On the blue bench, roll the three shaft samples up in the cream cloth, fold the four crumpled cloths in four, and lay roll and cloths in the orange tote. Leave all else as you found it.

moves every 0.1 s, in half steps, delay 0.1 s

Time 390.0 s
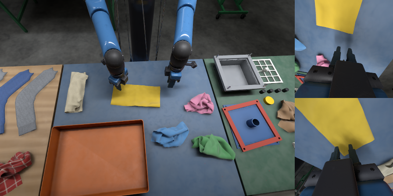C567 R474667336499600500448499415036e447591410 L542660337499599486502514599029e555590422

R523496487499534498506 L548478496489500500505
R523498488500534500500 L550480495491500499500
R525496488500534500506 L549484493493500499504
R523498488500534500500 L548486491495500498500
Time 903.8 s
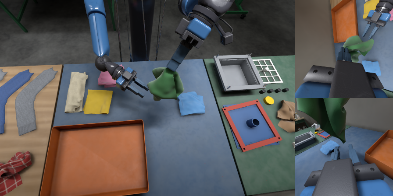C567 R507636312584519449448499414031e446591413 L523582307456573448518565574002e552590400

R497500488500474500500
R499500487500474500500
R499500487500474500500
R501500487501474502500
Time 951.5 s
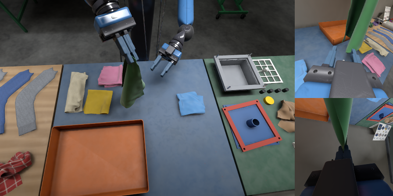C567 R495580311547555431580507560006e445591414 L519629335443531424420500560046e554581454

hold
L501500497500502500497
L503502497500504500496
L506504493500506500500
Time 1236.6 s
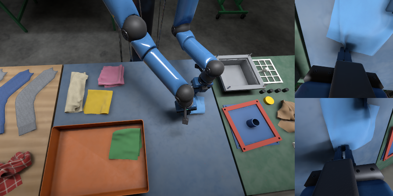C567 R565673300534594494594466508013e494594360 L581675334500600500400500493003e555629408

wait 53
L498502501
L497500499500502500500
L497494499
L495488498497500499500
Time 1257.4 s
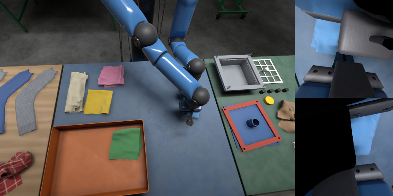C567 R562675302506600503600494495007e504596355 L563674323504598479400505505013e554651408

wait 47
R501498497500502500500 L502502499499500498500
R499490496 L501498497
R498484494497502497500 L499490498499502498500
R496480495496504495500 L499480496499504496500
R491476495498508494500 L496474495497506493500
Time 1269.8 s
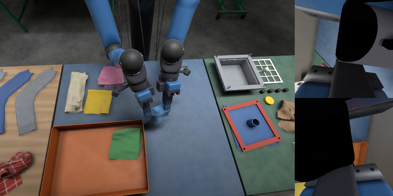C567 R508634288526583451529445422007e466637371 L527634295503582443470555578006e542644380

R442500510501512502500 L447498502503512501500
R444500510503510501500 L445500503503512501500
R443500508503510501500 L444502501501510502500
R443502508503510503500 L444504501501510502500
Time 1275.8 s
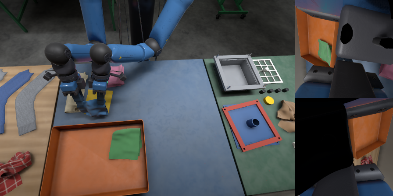C567 R434646301507588454508453412007e440647388 L455646303483586453492547588006e516635378

hold
hold
hold
hold
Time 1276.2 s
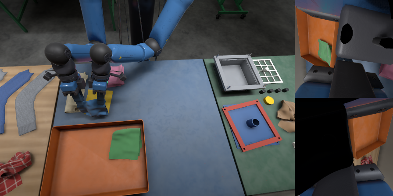C567 R434646301507588454508453412007e440647388 L455646303483586453492547588006e516635378

R501502497 L501502497
R501504493 L501504493
R501506487502500499500 L502506488502500499500
R501510482 L502510484
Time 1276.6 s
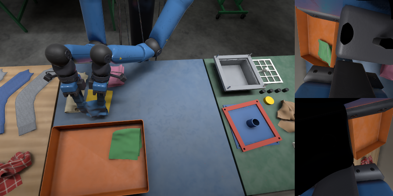C567 R434647300507589454508454412007e440646387 L455647302483587453492546588006e516635377

R502512478504500500500 L502512478504500500500
R502512473 L502512473504500500500
R503510471504500500500 L503512471504500500500
R504510473507500501500 L504510473507500501500
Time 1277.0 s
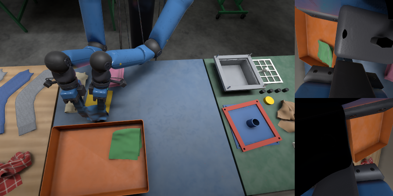C567 R434650295507590456508456411007e440645384 L455650297483588455492544590006e516633375

R502510473507500501500 L503508471507500501500
R501508471506500500500 L503508471506500500500
R503504471504500500500 L503506471504500500500
R503504471504500500500 L503504471504500500500
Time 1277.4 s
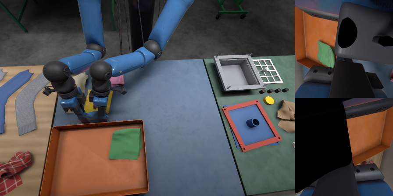C567 R435652288507592461508461408007e440643377 L456652290483590460492539592006e515630370

R503502469 L503502471504500500500
R503502469503500501500 L503502469
R503504471503500501500 L503504471503502501500
R503506471503500501500 L503506471
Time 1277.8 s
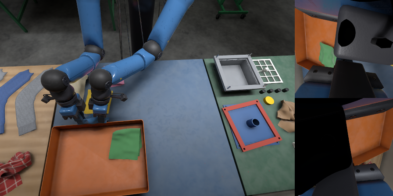C567 R436653281506593464508464407007e440639370 L457653283482591463492536593006e514625364

R501506471504500500500 L503506471504500500500
R501508471 L501508471
R501512471503500501500 L503510471503500501500
R504512473503500501500 L504514473503500501500
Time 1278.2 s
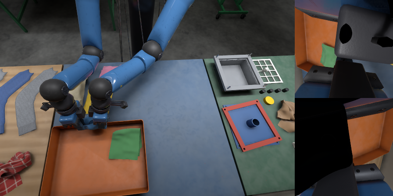C567 R436655275506594467508466406007e440637366 L457655277482592465492534594006e514622360

R504514473502500499500 L503514475504500500500
R503514475502500499500 L501514476
R501514480 L503514480
R500512485503500501500 L502512484
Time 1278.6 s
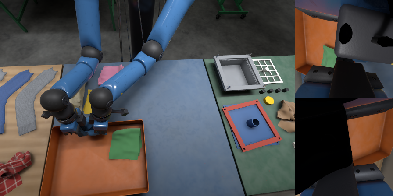C567 R436658269506595469508468406007e440634361 L458658271482593467492532595006e513618355

R502510488 L502510488500500500500
R501506491 L501508493
R500502496 L500502496
hold
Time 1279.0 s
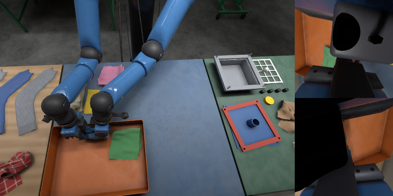C567 R437660267506595470509469405007e440632359 L458660269482593468492531595006e513616354

hold
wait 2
R499502498 L499502498
R500504494 L500504494
R500506489497500499500 L502506488
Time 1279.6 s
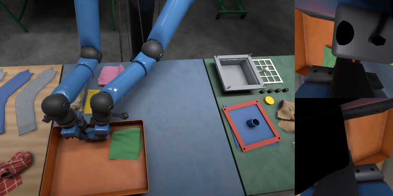C567 R437660267506595470509469405007e440632359 L458660268482593467492532595006e513615353

R501508487 L503508486
R502512484497500499500 L502512484498500501500
R503512480496500500500 L503512480496500500500
R503512480494500500500 L503512480494500500500
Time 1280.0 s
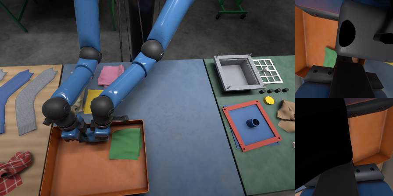C567 R437662263507595468508468406007e440631358 L458662265482593467492532594006e513613352

R502512478494500500500 L503512480494500500500
R502514478491500499500 L503514480491500499500
R503514480491500499500 L502514478491500499500
R501514480491502499500 L502514478491500499500
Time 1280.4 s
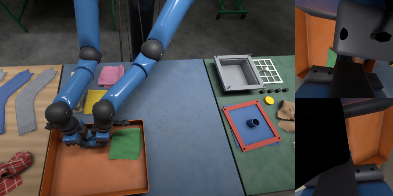C567 R437665258507593463508463407007e440631357 L459665261482591462492537593006e513611350

R502512478491502499500 L502512478491500499500
R501512482491500499500 L501512482491500499500
R501508487491500499500 L501510487493500499500
R501508491 L501506491496500500500
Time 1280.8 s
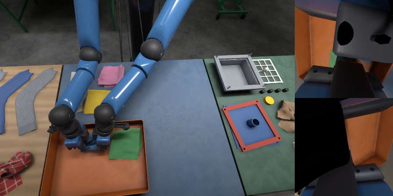C567 R438669254507590457508457410007e440631357 L459669256483588456493543590006e512609348

R501504493496500501500 L501504493496500500500
R500502496 L500502496
hold
R500500500
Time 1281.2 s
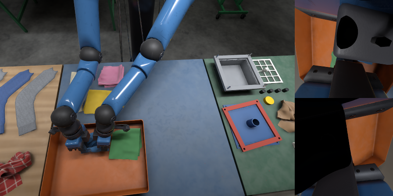C567 R438670252507589455508454411007e441631357 L459670254483587454493545589006e512608348

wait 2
R500500500 L500502500
R500502500499500498507 L502502499500500500509
R501500497 L501500497
R500498494500500500520 L500498496500500500515
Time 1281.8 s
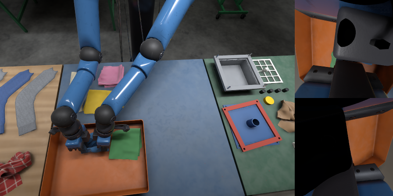C567 R438670252507589455508454411007e440631357 L459670254483587454493545589006e512608348

R500494489 L500496496
R501492487500500500530 L502498495500500500516
R501492487 L501496493
R502492488500500500512 L500494494500500500506
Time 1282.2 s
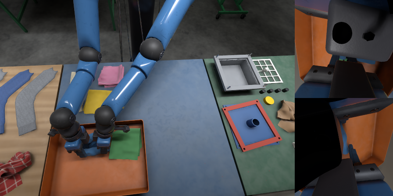C567 R438669250507589455507454411040e440629355 L459670253483587454493545589029e512606347

R502492488 L500496496
R503494490 L501498497
R502496495 L501498497
hold
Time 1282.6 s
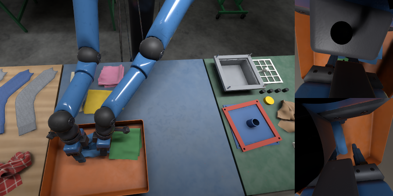C567 R438668247507589455507454411052e440627353 L459669252483587454493545589035e511604346

hold
hold
R499500498502500499503 L499496498498500501508
R499500496504498499509 L498494494496498500526
R498498494504498499500 L498490490493498499500
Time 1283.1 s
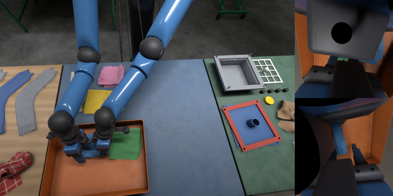C567 R438668247507589455507455411052e440626352 L459669252483587454493546589035e511604346

R498498494503498497515 L497488488492500497540
R500498494505498496500 L497488488492500497540
R499498492505498496507 L498490490490498497538
L500496494492498497500
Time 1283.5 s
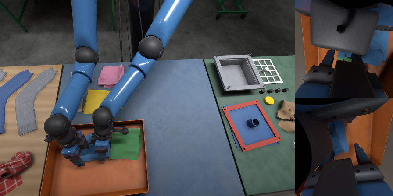C567 R438668246510590458508457410067e439623349 L459667249485585449493551586062e510603345

R499500498503500497500 L499500496494498496500
hold
hold
R500500500
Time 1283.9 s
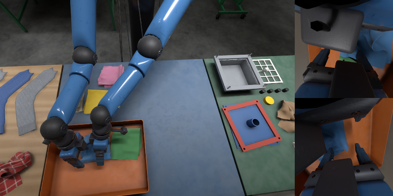C567 R438668245512591460507459409070e439621347 L459666248488582445493555583085e509602346

hold
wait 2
R499494503500498500500 L502502499501502504500
R499488503 L502502499500504506500
R499482503499498498500 L503502501499506509500
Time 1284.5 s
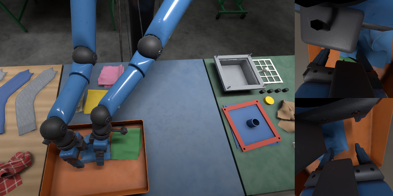C567 R438667245513591460508459409070e439621347 L459666248486583445493554584085e509603346

R500478504500498496500 L501502502500508511500
R500478506 L501502502501508513500
R504482509501500497500 L502502499501508513500
R510490513503500497500 L502502499501508513500
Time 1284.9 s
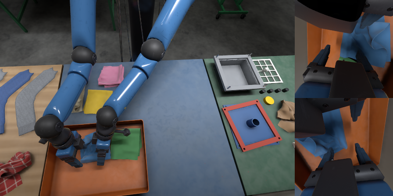C567 R438662246515591461508459409070e438622348 L459666248476581447493553584085e514609347

R514496518504498499500 L501502502501508513500
R517498521504498499500 L501502502501508513500
R519498520504500499500 L503502501501508513500
R515500516 L502502499500506511500
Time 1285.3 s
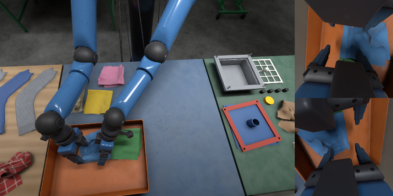C567 R440661250516591463508461408070e439624349 L459666248467579449493552585085e517612348

R509500512502500499500 L500502500501504508500
hold
hold
R500500500
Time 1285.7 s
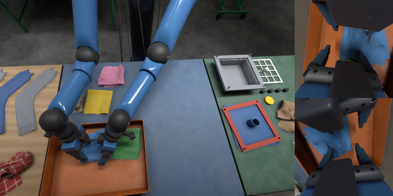C567 R443661252517592464508462408070e440625351 L459666248460577450492551586085e519613348

hold
hold
R501502502
R503506503
R506512504503500501500
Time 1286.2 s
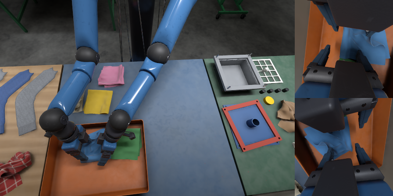C567 R443662252517592464508462408070e440625351 L459666248460577450492551586085e519613348

R507516506
R507518506502500499500
R507518506
R501516504
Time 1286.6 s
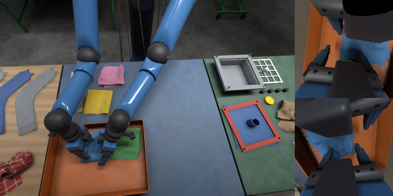C567 R444665254517592465508464407070e440626352 L459666248460577450492551586085e519613348

R494516502501500502500
R485510500
R480504499
R480500497
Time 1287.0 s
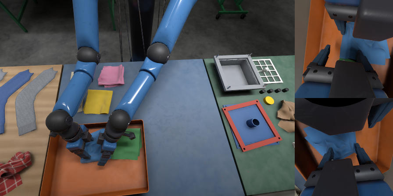C567 R442668254516593466508464407070e440627353 L459666248460577450492551586085e519613348

R478500498499500503500
R478500500
R480500499501502502500
R480500499501502502500
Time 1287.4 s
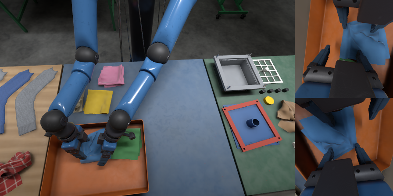C567 R438668254515593465508464407070e438627352 L459666248460577450493551586085e519613348

R478500498500502504500
R478500498
R480500499499500503500
R485500500
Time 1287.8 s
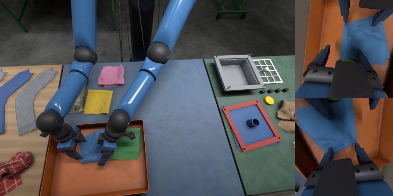C567 R433668253513593465508464407070e437626352 L459666248460577450492551586085e519613348

R489500500501500502500
hold
hold
hold
R496500500
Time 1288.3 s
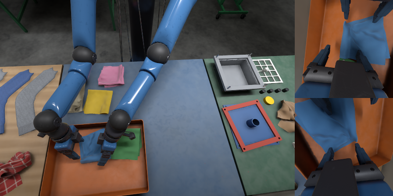C567 R431668253512593465508464407070e436626352 L459666248460577450492551586085e519613348

R493502499
R487500499
R482500499499502503500
R481498497
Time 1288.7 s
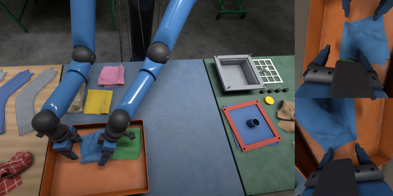C567 R429668253511593465508464407070e435625352 L459666248460577450492551586085e519613348

R481498497
R483494496
R486490497
R490490497
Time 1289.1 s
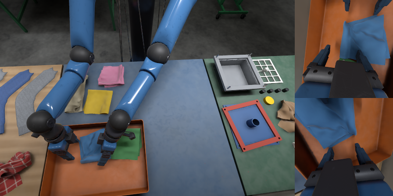C567 R425668252510593465508464407070e434624351 L459666248460577450492551586085e519613348

R495494498
R497494499 L501496502
R500492500500500500497 L503490501
R504486499498500501497 L502482499
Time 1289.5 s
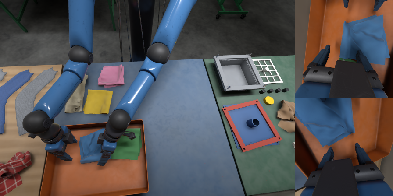C567 R424666252510593465508464407070e433624350 L459665248461577450493551586085e519613348

R506482500 L505474502499500498495
R511476500498500501500 L518474508500498496500
R516474502498500501494 L531478513501494493490
R521478504496500500500 L541484516501494491500
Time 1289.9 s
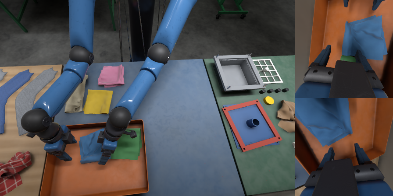C567 R426662252510593463508463408061e434624350 L462660249463578450493551586075e520615349

R526482507496500500496 L543488517502494488495
R529484508496500500500 L544490519502494488500
R528486506496500501497 L542488518502492488494
R527488509496500501500 L542490518502492488500
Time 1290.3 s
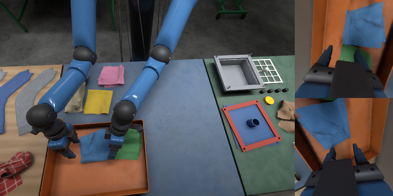C567 R432658253509591460508459409054e437627353 L473657254473582449492551586064e524622354

R528488506496500500497 L542490518502494488497
R524490506496502500500 L536492516503494490500
R519492505 L529492512501496493500
R513494506498500501500 L520494507501498493500
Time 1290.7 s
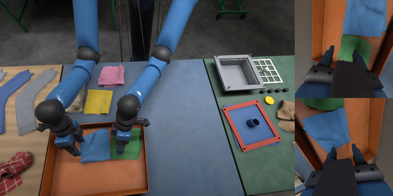C567 R437655254509590457508457410051e439628354 L480655257480584449492550586061e525625356

R508496503 L515498505500498496500
R504498500
L503500501
hold
